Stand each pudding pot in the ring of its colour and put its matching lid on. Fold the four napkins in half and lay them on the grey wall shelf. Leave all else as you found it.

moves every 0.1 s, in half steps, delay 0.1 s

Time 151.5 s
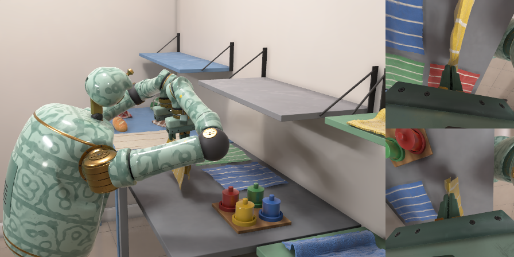C515 R498616609513599504406513469002e515588543 L483616653512599505405513470002e441584708

R523480513507498481500 L523480508505498481500
R516486508505498487500 L515486506505498487500
R511490504503498492500 L508490503503498492500
R506494502501500496500 L504494501
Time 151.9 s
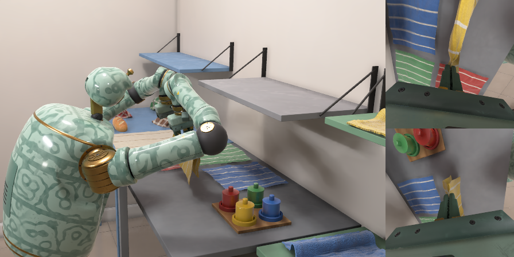C515 R503613611524597508409525468002e514584543 L487613654523597509408525469002e441583708

L500498500501500498500
hold
hold
hold
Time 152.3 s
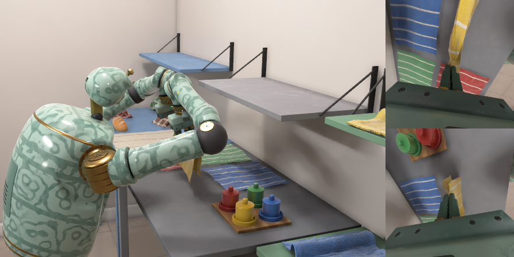C515 R503612612525596509409526468002e514583543 L487612654524597509409526469002e441583708

hold
hold
R498498499 L498498499
R496492499 L498492499
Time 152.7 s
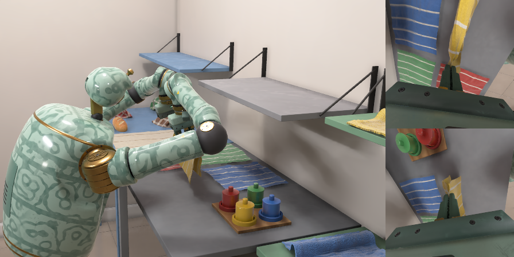C515 R503612612525597509409526468002e514583543 L487612654524597509409526469002e441583708

R496484499e493480495 L498482499e487472495
R496474499e488470493 L496474499501500498500e479456494
R496466499501500498500e484464492 L496466499e478450496
R496462499e484460492 L496462499e479452492
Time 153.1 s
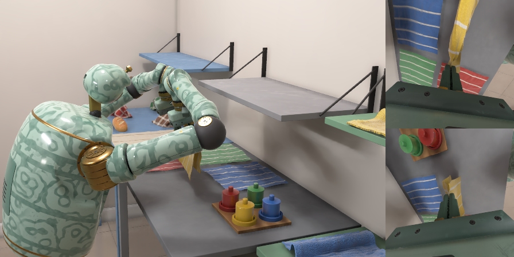C515 R503608611525596509409526468002e512579542 L487608654525596509409526469002e438577707

R498458499e481456493 L498458499e480450491
R498450499e479450492 L500450500e479444488
R496446499e477446492 L498446499501500498500e479442488
R496450499501500498500e479448492 L497450497e481446489
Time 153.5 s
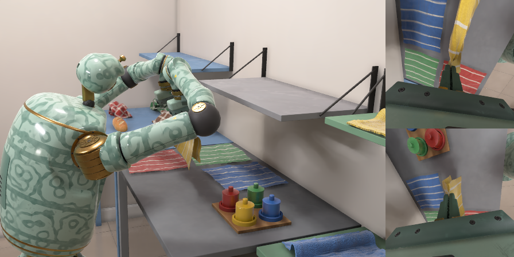C515 R503598611525596509409527468002e508570541 L487598654525597509409526469002e434566705

R500452500e481450493 L498452499e483450487
R500462500e485462494 L498462499e486460491
R498466499e486464497 L500466500e488464491
R497468501e486466497 L500468500e490466492
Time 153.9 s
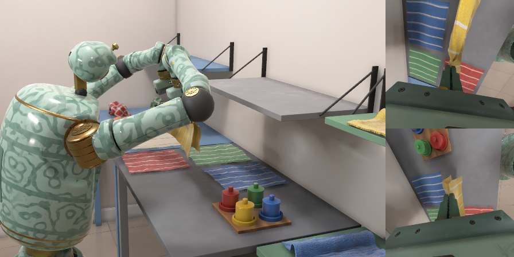C515 R503589611526596509409527468002e504559539 L487589654525596509409526469002e430555703

R497458501e484458496 L498458499e489458490
R498452499e482452496 L499452497501500498500e485452488
R498460499e485460494 L499460497e489460490
R500468500e489466496 L500468500e490466492
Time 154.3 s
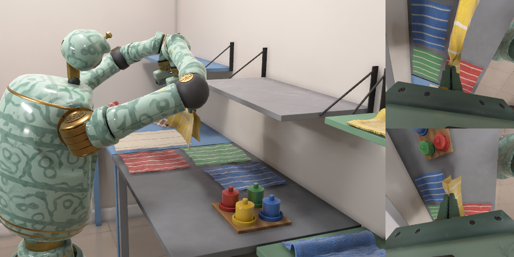C515 R502580611526596509409527468002e501550539 L486580654525596509409527469002e427546700

R500466500e487464495 L499466502e490464492
R498460499e486460497 L498460499e490462492
R496456499e484456496 L496456499e488458491
R500458500e484456496 L498456499e489456490
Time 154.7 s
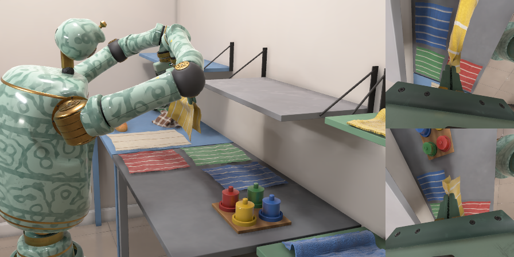C515 R502572611526596509409527468002e498542538 L487572654525596509409527469002e425539699

R500464500e486462497 L500464500e493462491
R500460500e486460497 L500462500e493460491
R500454500e486454497 L500456500e491456490
R498454499e484452498 L498452499e491452488
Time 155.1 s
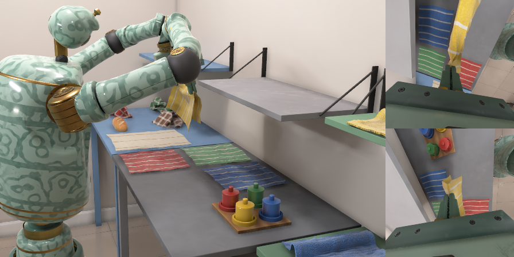C515 R503564611526596509409527468002e495533537 L487564654525596509409527469002e423530697

R498458499e486456497 L498456499e491456490
R500458500e487458500 L500458500e493458491
R499458502e487456500 L500458500e493458491
R499456502e487454500 L500456500500500500500e493456491
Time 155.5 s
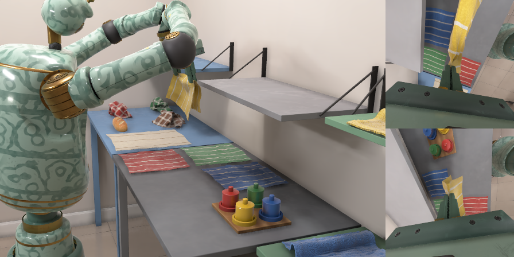C515 R503554611526596509409527468002e492523537 L487555654525596509409527469002e421520695

R498456499e487454500 L498456499e493456489
R500458500e488458498 L501460498e495460492
R500460500e490460498 L500462500e495462492
R500462500499500502500e490460498 L500460500e494462493
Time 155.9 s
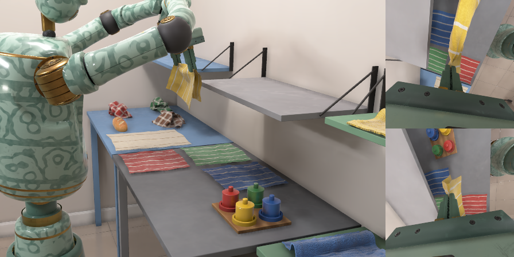C515 R503546611526596509409528468002e489514537 L487546654525596509409526469002e419511693

R498460499e490458498 L498458499e495460492
R498458499e490458498 L500458500e495458492
R500458500e490458498 L500460500e495460492
R500464500e492462499 L500464500e496464494
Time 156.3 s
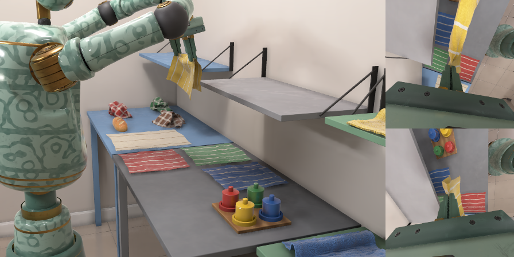C515 R503537611525596508409526468002e487505537 L487537654525596509409526469002e418502691

R500468500e494464500 L500468500e498466495
R500472500e494466498 L500472500500500500500e497466497
R500480500e496474499 L498478499e499474497
R500486500e498484499 L498486499e499484497
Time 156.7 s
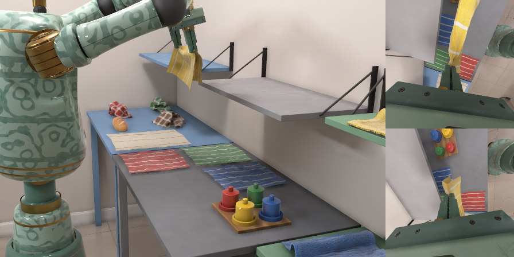C515 R503531611525596508409526468002e485497537 L487531654525596509409526469002e417495690

Re498492499 L500494500
hold
hold
L498496499500500500500
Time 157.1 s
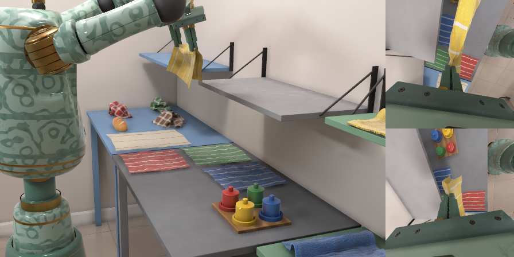C515 R503530612525596508409527468002e485495537 L487530654524597509409526469002e417493690

hold
hold
hold
hold
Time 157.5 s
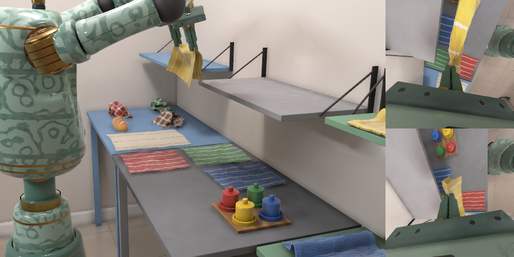C515 R503530611525596508409527468002e485495537 L487530654524597509409526469002e417493690

hold
hold
hold
hold
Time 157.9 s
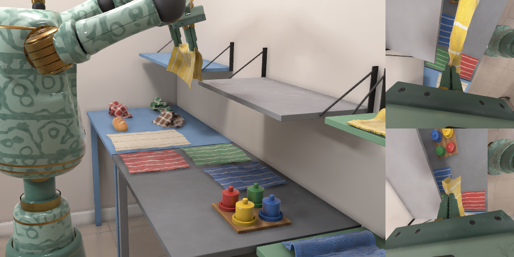C515 R503530611525596508409527468002e485495537 L487530654524597509409526469002e417493690

hold
hold
B502494500
B505483500
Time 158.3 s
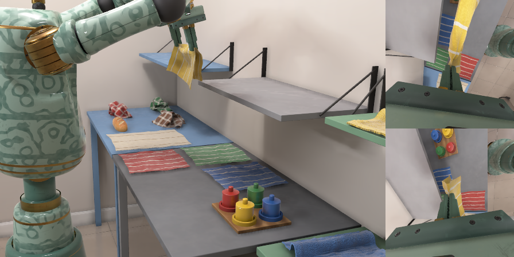C515 R503530611525596508409527468002e485495537 L487530654524597509409526469002e417493690

B509471500
B513460500
B516451500
B518444501
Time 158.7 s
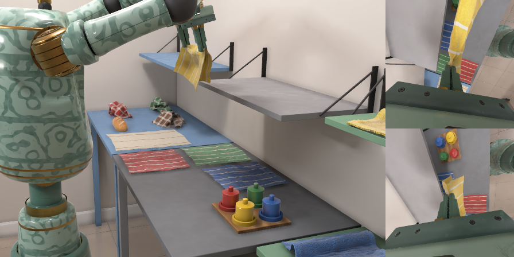C515 R513530601525596508409527468002e492495528 L497530644524597509409526469002e425493681

R501500498 B518441501
B519439500
B519439500
B518442500
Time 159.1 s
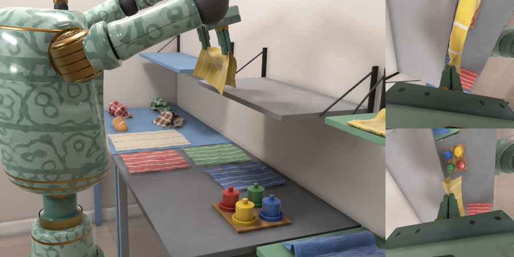C515 R530530580525596508409527468002e510495508 L514530623524597509409526469002e442493661

B516448500
B514456500
R494498504500500500500 B511466500
B507478500
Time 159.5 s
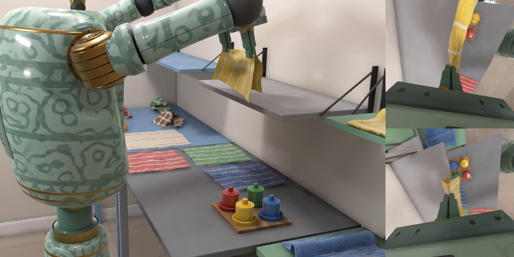C515 R545530563525596509409526468002e525495490 L529530606524597510409526469002e457493643

B503489500
hold
hold
hold
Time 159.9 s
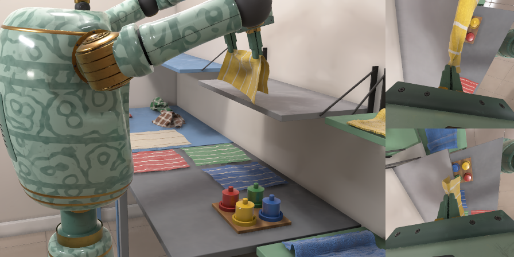C515 R548530560525596509409526468002e529495485 L532530603524597509409526468002e462493638

hold
hold
hold
hold
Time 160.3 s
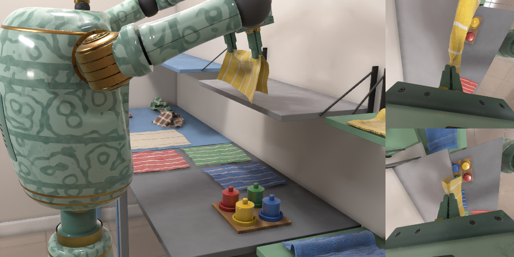C515 R548530560525596509409526468002e529495485 L532530603524597509409526469002e461493638

hold
hold
hold
R504498501501500498500 L504500500501500498500
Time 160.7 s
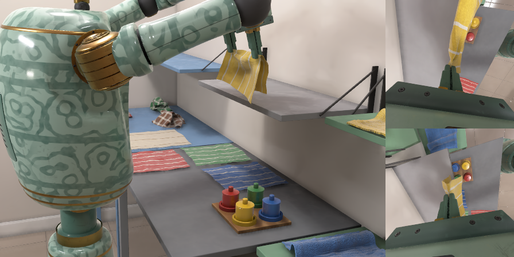C515 R548530560525596509409526468002e529495485 L532530603524597509409526468002e461493638

R510498502501500496500 L510498502500500496500
R520500503503500492500 L520498503501500492500
R530500507504500489500 L530498507502500488500
R541498509506500485500 L542500507506500483500
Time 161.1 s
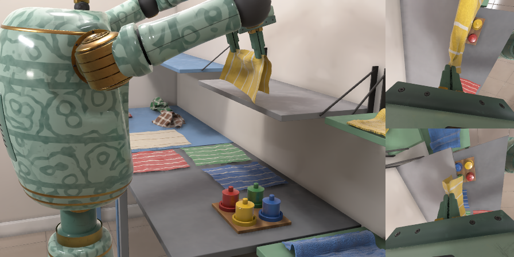C515 R551530561529595510410530469002e529495485 L535530604528595510410530469002e462494638

R552498510507500481500 L550498510508498479500
R560498511508500477500 L558498511506498477500
R565498513510500474500 L564498511507500475500
R567498516510500474500 L568498512510500474500
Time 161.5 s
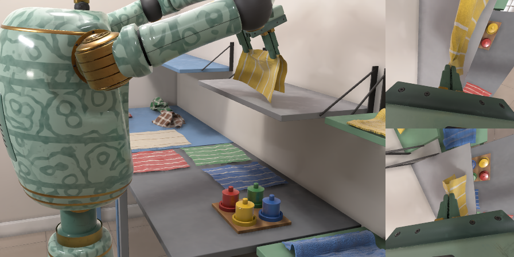C515 R563530563542590514415544470002e530497485 L546530606541590515415544470002e465497636

R567498514510500474500 L565498513510500474500
R567498514510500474500 L566498512508500473500
R567496514512500474500 L567496514508500473500
R567498516512500474500 L566496512510500474500
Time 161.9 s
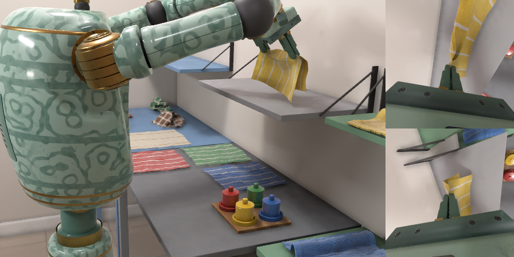C515 R577529566557579520425561473002e531501486 L561530609557580520425560473002e469502634

R567498514510500474500 L566496512510500474500
R567498514510500474500 L566498512510500474500
R567496514510498474500e504518506 L567498514510500472500
R565498515509500476500e501512509 L566498512510500472500
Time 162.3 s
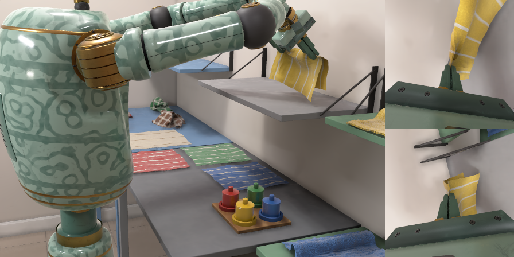C515 R592529569571566525438575477002e533506487 L575529612570567525437574478002e474507630

R565498513511500476500e503518510 L566498512508498473500
R562498512511500476500e503518510 L560498511507498475500
R555498512508500477500e500508513 L554496509508500477500
R545498510507500481500 L544498508507500481500
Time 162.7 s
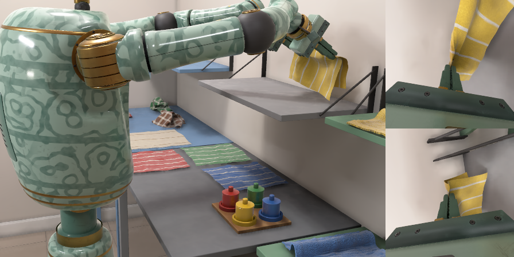C515 R606529572581552529451586482002e533509489 L589529615580552530452586482002e478511624

R535496509506500485500 L535496509506500485500
R524498505503500491500 L524498505503500491500
R514498503502500494500 L515498501502500494500
R504498501503500497500 L504498501501500496500
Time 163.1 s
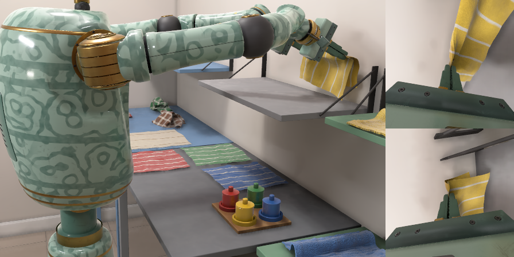C515 R613529573585543530459590485002e533511492 L596529616584543531459590485002e481514619

L500498500
R498498499
hold
hold
hold
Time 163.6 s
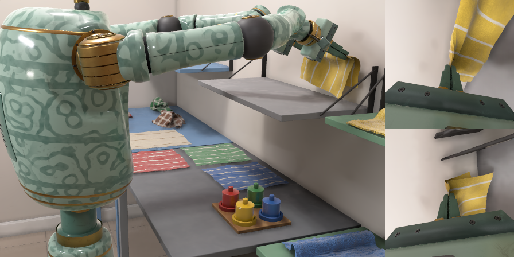C515 R613529574585542531460591486002e533512493 L597529616585542531460591485002e481514618

E500491
E500468
E500437
E500414
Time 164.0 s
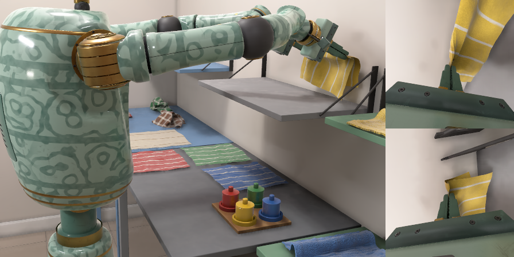C515 R613529574585542531460591486002e533512493 L597529616585542531460591485002e481514618

E500410
E500429
hold
hold
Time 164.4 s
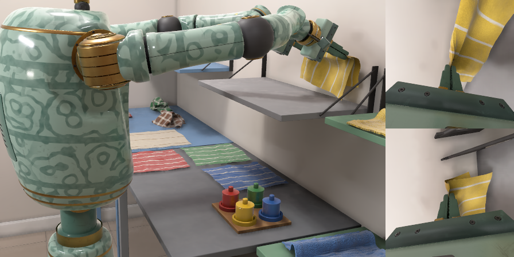C515 R613529574585542531460591486002e533512493 L597529616585542531460591485002e481514618

hold
hold
hold
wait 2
R503500499 L500498500
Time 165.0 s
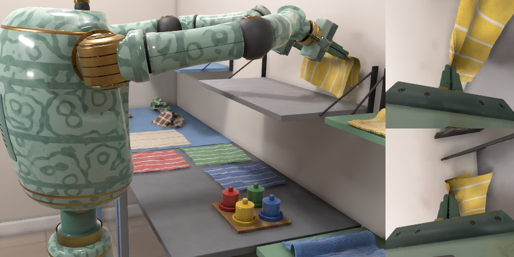C515 R613529574585542531460591486002e533512493 L597529616585542531460591485002e481514618

R506500500 L504500500
R511500500 L511502498
R515502499 L516502497
R518504498 L518504498
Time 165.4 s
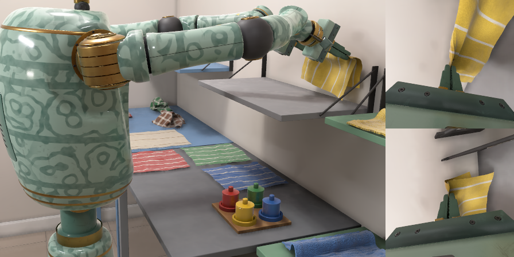C515 R615529574585542531460591486002e533513493 L598529616585542531460591485002e482514616

R516506497 L516506497
R508508496 L510508497
R500510496 L501510498501502498500
R491512495498502499500 L493512495
